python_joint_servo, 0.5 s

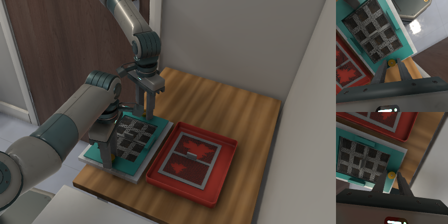R joints 55 -1 -88 85 -126 89 82, 476 136 795, 1 0 -100, 7 -100 0, 37. L joints 41 56 -66 105 60 -79 -75, 505 359 796, 0 0 -100, -86 51 0, 37. Torso joints 811. Base. Camera 761 -407 1515, -17 73 -66, 96 27 6
right.servo_j([0.952, -0.018, -1.539, 1.485, -2.201, 1.557, 1.426])
right.gripper.move(0.037)
left.servo_j([0.721, 0.970, -1.156, 1.830, 1.054, -1.388, -1.301])
left.gripper.move(0.037)
torso.move(0.811)
base.move(0.000, 0.000, 0.000)

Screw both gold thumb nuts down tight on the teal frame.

right.servo_j([1.100, -0.027, -1.735, 1.484, -2.042, 1.399, 0.311])
left.servo_j([0.587, 0.928, -0.960, 1.835, 0.996, -1.478, -0.136])
